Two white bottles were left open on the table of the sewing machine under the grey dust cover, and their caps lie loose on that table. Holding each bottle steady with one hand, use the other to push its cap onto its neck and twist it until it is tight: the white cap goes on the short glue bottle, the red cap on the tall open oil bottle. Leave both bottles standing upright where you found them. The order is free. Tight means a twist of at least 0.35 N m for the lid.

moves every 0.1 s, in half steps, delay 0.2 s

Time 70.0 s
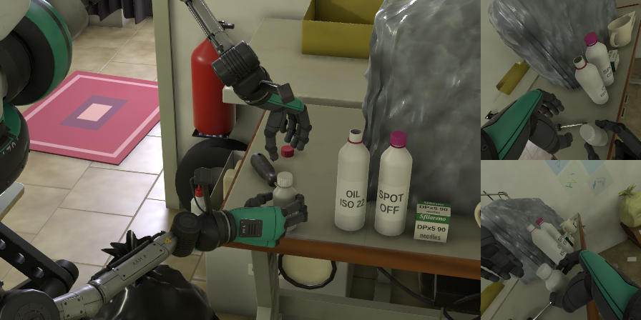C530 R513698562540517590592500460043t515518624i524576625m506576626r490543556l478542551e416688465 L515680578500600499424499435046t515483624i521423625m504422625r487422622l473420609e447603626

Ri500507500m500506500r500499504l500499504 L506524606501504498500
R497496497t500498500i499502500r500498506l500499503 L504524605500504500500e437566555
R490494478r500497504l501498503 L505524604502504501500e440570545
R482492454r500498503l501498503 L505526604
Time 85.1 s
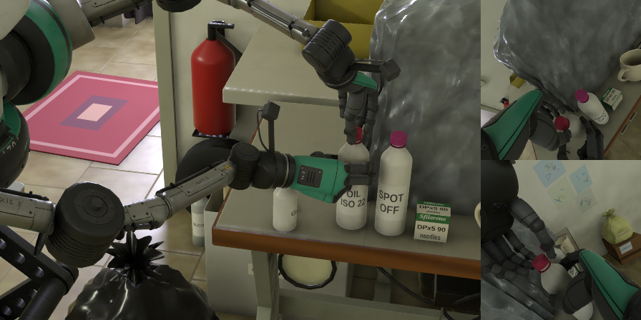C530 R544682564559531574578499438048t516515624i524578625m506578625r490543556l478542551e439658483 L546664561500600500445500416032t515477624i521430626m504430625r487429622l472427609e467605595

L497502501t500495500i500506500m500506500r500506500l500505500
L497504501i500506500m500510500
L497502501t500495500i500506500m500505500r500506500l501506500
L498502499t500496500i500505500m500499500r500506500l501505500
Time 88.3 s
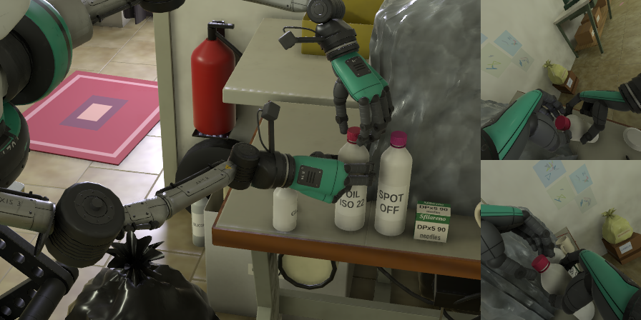C530 R544682564559531574578499438048t515515624i523578625m506578625r490543556l478542551e439658483 L544665562500600500443500582033t515478624i521430625m504429625r487430622l472428609e457614619

L501492498500426500500
L499492497498422499500
L500496496498420499500
L502498496498420499500
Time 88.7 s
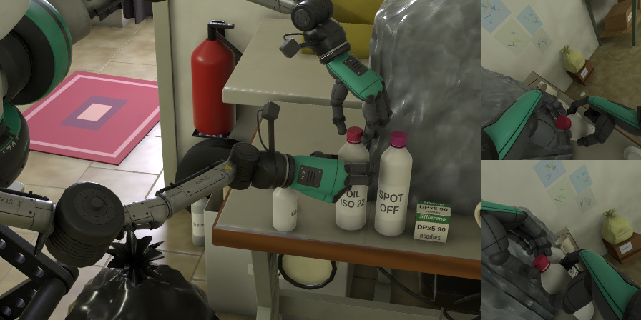C530 R544682564559531574578499438048t515515624i524578625m506578625r490543556l478542551e439658483 L544665562499600500412499547032t515477624i521430625m504430625r487429622l473428609e454606620

L501498498500440500500i500499500
L501498498500470500500
hold
hold
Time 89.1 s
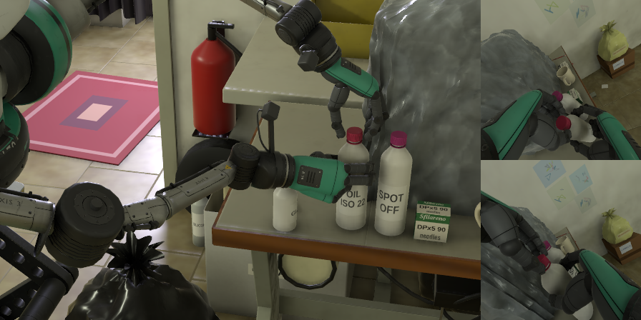C530 R544682564559531574578499438048t515515624i524578625m506578625r490543556l478542551e439658483 L544665561500600500400500506033t515477624i521430625m504430625r487429622l473428609e455600616

Li500501500r500501500
L496502498t500494500i500507500m500506500r500507500l500506500
L495504497t500488500i500512500m500511500r500512500l500512500
Lm500511500r500506500
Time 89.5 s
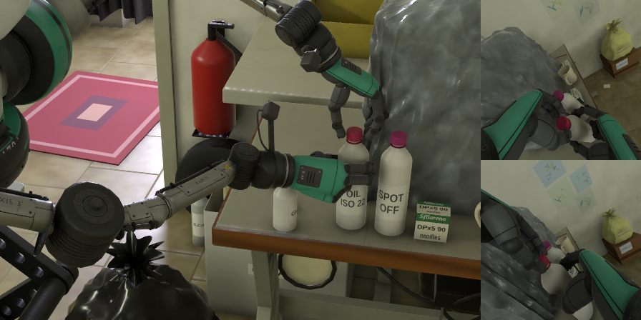C530 R544682564559531574578499438048t515515624i524578625m506578625r490543556l478542551e439658483 L544665561500600500400500506030t515476624i521431626m504431625r487431622l473428609e455600615

Lt500493498i499503499m500501499r500504500l500504500
Lt502480492i499507496m500503497
L500502500500502500500t502472489i499511495m500505496
L500500500500510500500t501479492i499510496
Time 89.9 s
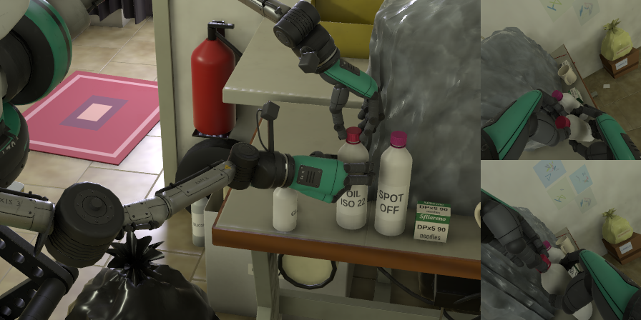C530 R544682564559531574578499438048t515515624i524578625m506578625r490543556l478542551e439658483 L544665561500600500400500506020t516470624i521437625m504434625r487438622l473438609e455600616

L500498500500516500500t501479493i499514496m500510497r500502500l500502500
L500498500500512500500m501511497
hold
hold
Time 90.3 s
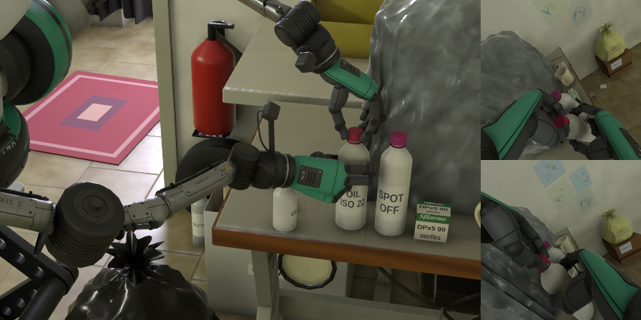C530 R544682564559531574578499438048t516515624i524578625m506578625r490543556l478542551e439658483 L544665561500600500401500514018t516468624i521437625m503434625r487440622l472438609e454601617

hold
L499500502500512500500
L499500502500524500500
L501500503500528500500t500478492
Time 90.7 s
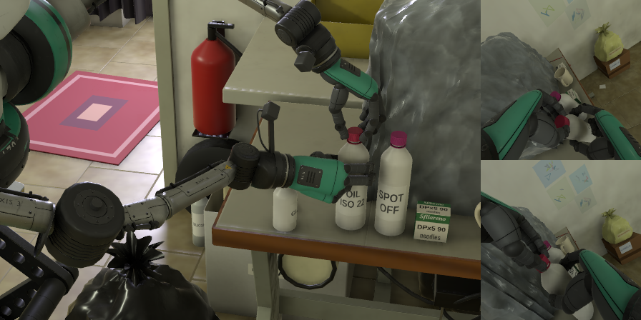C530 R544682564559531574578500438048t516515624i524578625m506578625r490543556l478542551e439658483 L544665561500600500402500518018t516469624i521437625m504434626r487441622l472439609e454601617

L499500502500528500500
L499500502500528500500
L499500502500528500500t499474490i499515495m501510496
L500500500500528500500t499471488i499517494m501511496
